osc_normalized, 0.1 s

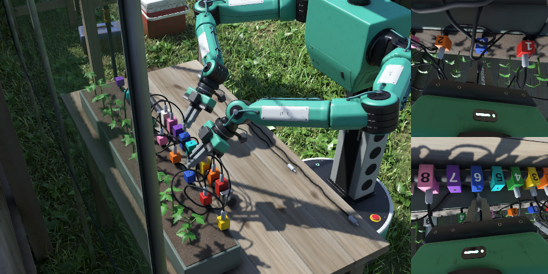R 709 -67 106, 68 20 -71, -29 96 0, 11. L 817 202 181, 70 -14 -70, 20 98 0, 11. Base. Camera 1281 1196 1123, -36 -70 -61, -88 47 -1

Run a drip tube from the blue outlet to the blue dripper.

[-0.002, -0.002, 0.000, 0.000, 0.000, 0.000, 1.00, 0.000, 0.000, 0.000, 0.000, 0.000, 0.000, 1.00, 0.000, 0.000, 0.000]
